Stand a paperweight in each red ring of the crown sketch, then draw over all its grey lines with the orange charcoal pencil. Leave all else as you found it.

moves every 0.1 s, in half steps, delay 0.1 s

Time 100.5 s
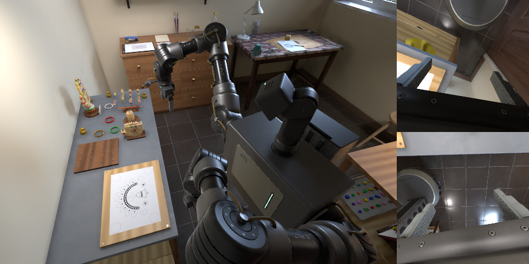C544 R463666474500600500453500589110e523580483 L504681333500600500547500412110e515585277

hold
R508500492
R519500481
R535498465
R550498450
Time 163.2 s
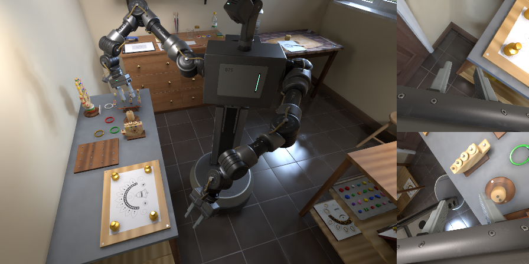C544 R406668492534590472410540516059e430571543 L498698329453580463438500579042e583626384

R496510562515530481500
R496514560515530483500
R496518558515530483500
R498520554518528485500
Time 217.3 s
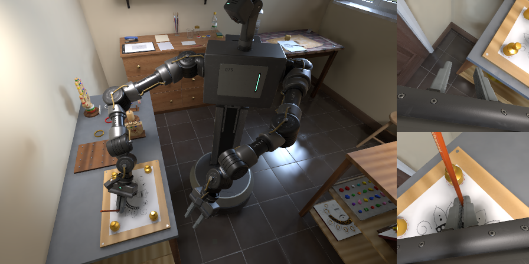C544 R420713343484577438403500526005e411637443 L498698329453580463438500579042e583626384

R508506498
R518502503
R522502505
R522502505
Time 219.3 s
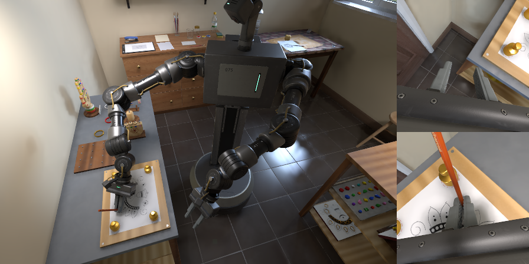C544 R419714347483576437403500526005e409636446 L498698329453580463438500579042e583626384

R515502522
R517502519
R517502517
R515502516
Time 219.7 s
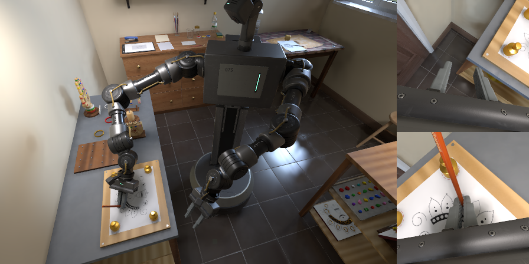C544 R422714351483576437403500526005e408636448 L498698329453580463438500579042e583626384

R510498512
R500494506
R463492485
R433496468
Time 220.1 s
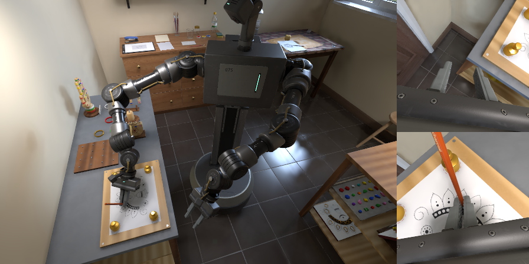C544 R422713352484577438403500526005e408636449 L498698329453580463438500579042e583626384

R443502474
R474508493
R498506510
R505502518
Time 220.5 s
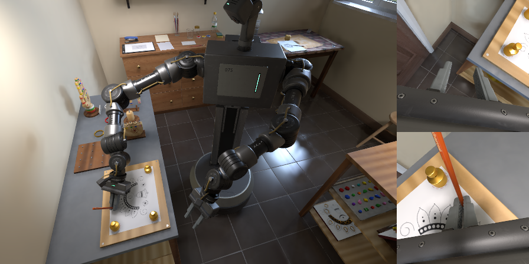C544 R413714348484576438403501526005e408636448 L498698329453580463438500579042e583626384

R507502522
R507502522
R509502520
R513502520
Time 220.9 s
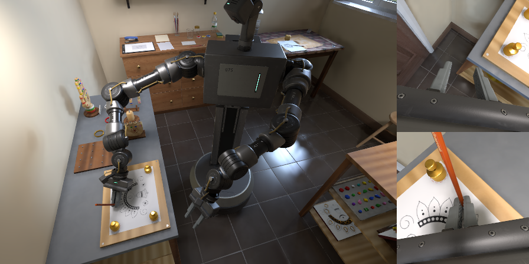C544 R414714352483576437403500526005e407636451 L498698329453580463438500579042e583626384

R517502517
R516502513
R514498510
R506494502
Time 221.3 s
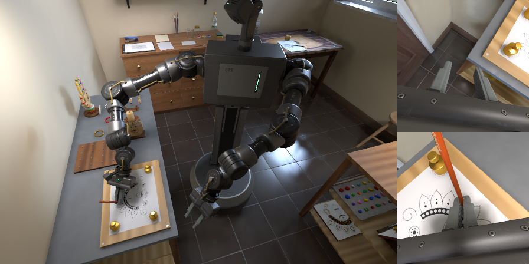C544 R417714355483576437403500526005e406635453 L498698329453580463438500579042e583626384

R485492476
R466494453e513496466
R471502457
R489508478
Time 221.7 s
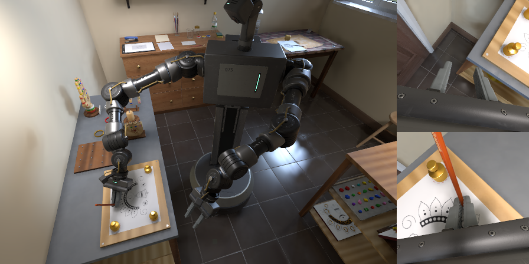C544 R413713350484577438403500526005e407635450 L498698329453580463438500579042e583626384

R508506496
R516502499
R520502497
R520502497
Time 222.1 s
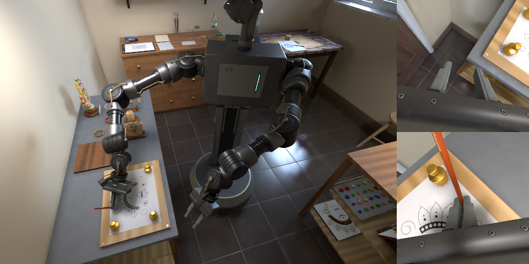C544 R414714348483576438403500526005e408636447 L498698329453580463438500579042e583626384

R524502499
R524502503
R524502509
R522502511
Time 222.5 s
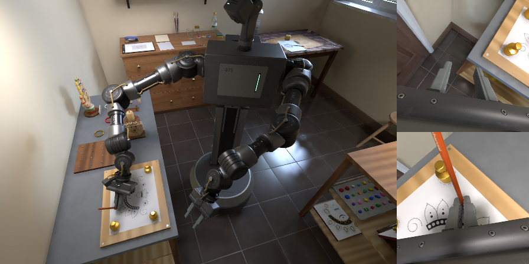C544 R418714348483576438403500526005e409636447 L498698329453580463438500579042e583626384

R516498511
R512494510
R525492521
R539494533
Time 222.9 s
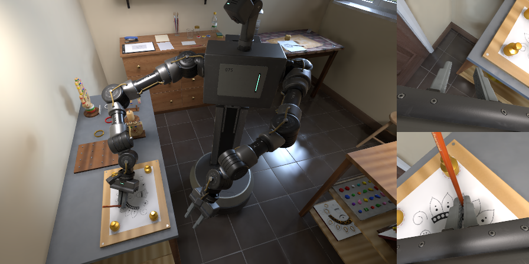C544 R423713351484577438403500526005e408636448 L498698329453580463438500579042e583626384

R535502529
R521508517
R514508510
R514504512
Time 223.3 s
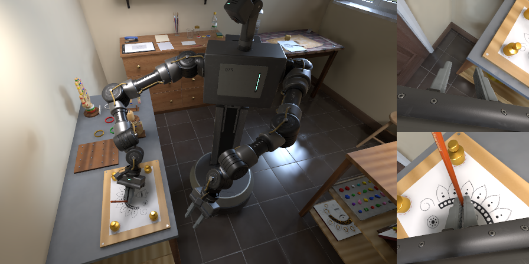C544 R428714355483576438403500526005e408637450 L498698329453580463438500579042e583626384

R515502518
R515502522
R509502524
R505502524
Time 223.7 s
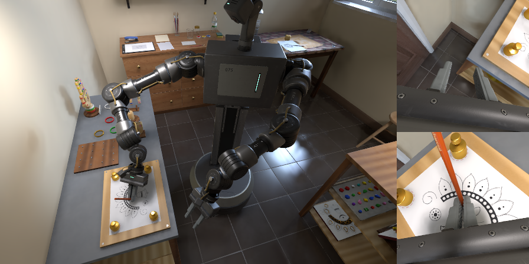C544 R430714358483576437403500526005e407637451 L498698329453580463438500579042e583626384

R499502524
R495502524
R489502522
R485502521
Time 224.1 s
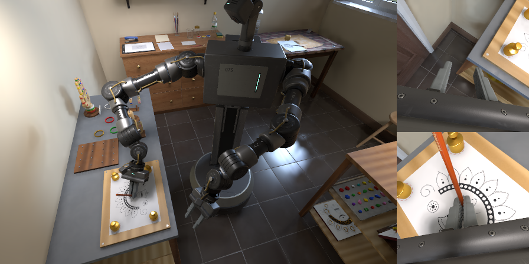C544 R430714363484576438403500526005e406636455 L498698329453580463438500579042e583626384

R483502517
R482502513
R482502507
R480502505
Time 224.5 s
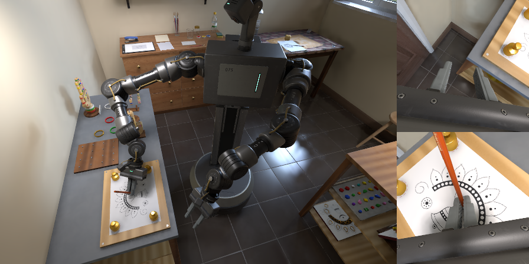C544 R427714366484576438403501526005e404635459 L498698329453580463438500579042e583626384

R482502501
R484502501
hold
hold
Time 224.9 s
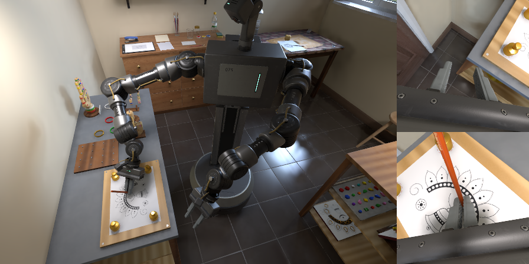C544 R424714366484577438403500526005e404634460 L498698329453580463438500579042e583626384

hold
R496498498
R498494500
R520492513e498492500
R549494528e498494500
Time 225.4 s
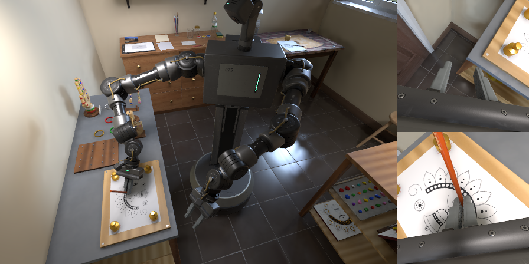C544 R425713367484577438403500526005e403634460 L498698329453580463438500579042e583626384

R563496538
R565500538
R545506525
R522510509
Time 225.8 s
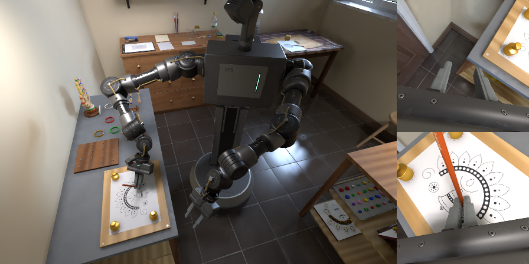C544 R436713373483576438403500526005e403634460 L498698329453580463438500579042e583626384

R512508500
R516504499
R520502501
R518502505
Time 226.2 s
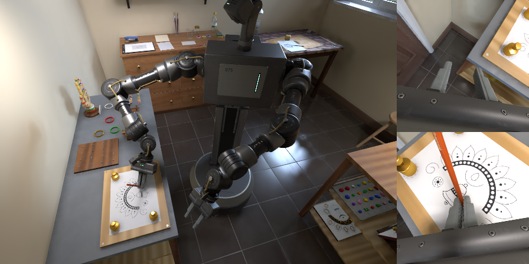C544 R438714374483576438403500526005e404635459 L498698329453580463438500579042e583626384

R514502512
R509502516
R505502518
R501502518
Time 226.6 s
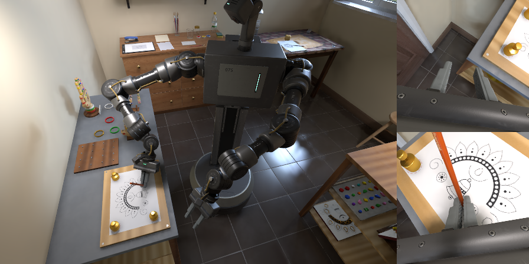C544 R441714376484576437403500526005e404636459 L498698329453580463438500579042e583626384

R495502516
R491502516
R486502512
R484502509
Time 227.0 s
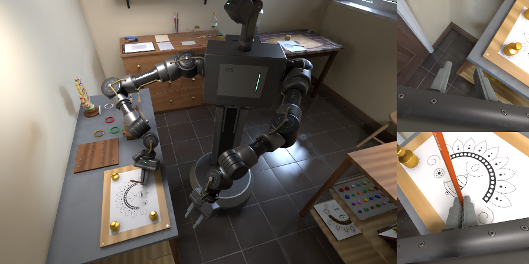C544 R440714379484576438403500526005e403635461 L498698329453580463438500579042e583626384

R484498505
R490494498
R497492476
R501496456
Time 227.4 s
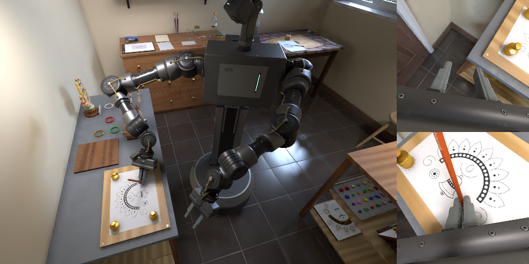C544 R437713378484577438403500526005e403634463 L498698329453580463438500579042e583626384

R501502462
R495508484
R492506502
R488502508
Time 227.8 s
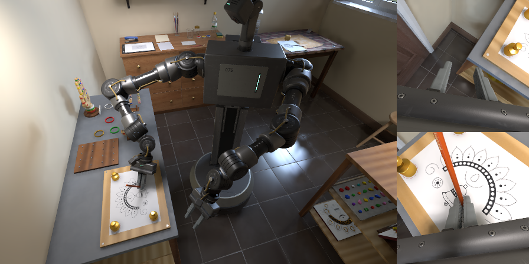C544 R437714373484576438403500526005e404636459 L498698329453580463438500579042e583626384

R486502512
R488502514
R493502516
R497502518
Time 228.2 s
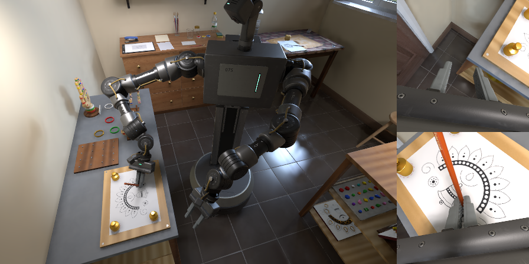C544 R435714376484576438403500526005e403635462 L498698329453580463438500579042e583626384

R503502520
R509502518
R514502514
R516502509
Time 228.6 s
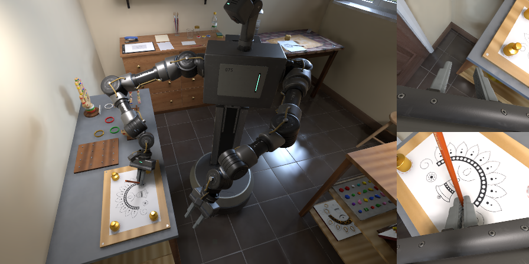C544 R436714379483576437403500526005e402634464 L498698329453580463438500579042e583626384

R518502503
R518502499
R514502498
hold
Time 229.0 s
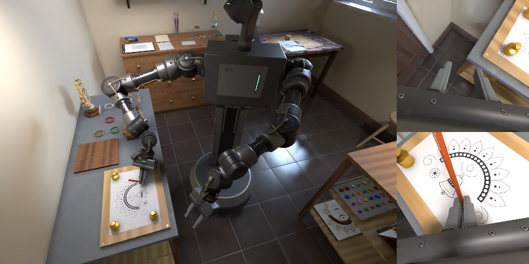C544 R438714380483576438403500526005e403635463 L498698329453580463438500579042e583626384

hold
R504482498
R504460500
R498434508500502498500e490460502
